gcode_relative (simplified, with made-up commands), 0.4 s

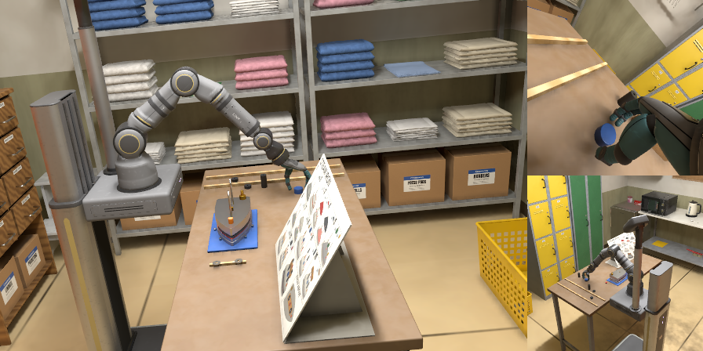R 595 40 23, -1 0 -100, 100 0 -1, 45, tips 12 11 104, 20 68 106, 6 69 105. Base. Camera 519 -1642 728, -2 93 -36, 100 -1 -9

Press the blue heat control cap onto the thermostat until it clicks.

G91 G1 X-0.2 Y-0.2 Z-1.0 A0.0 B0.0 C0.0 S37.8
M100 (thumb) -0.1 5.2 0.0
M100 (index) -1.0 -4.2 0.0
M100 (middle) 0.0 -4.0 0.0
